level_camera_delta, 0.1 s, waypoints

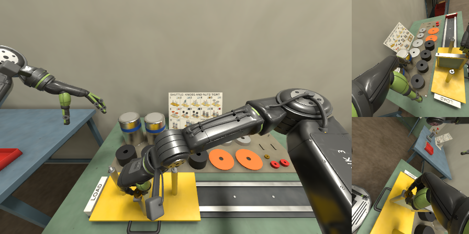R -115 392 164, -1 100 1, -100 -1 7, 10, tips 12 31 124, 15 65 125, 7 45 63, -10 42 56, -22 42 51. L -333 244 363, 15 97 -19, -77 0 -64, 96, tips 15 12 123, 21 -106 124, 4 -106 125, -13 -107 122, -28 -104 102. Base. Head 0 34. Camera 618, 0 57 82, 100 0 0

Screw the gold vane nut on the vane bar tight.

R500499500500505500490t507534484i506464483m500500500r500501500l500500500 L500500500500500500500 B500500500 E505501
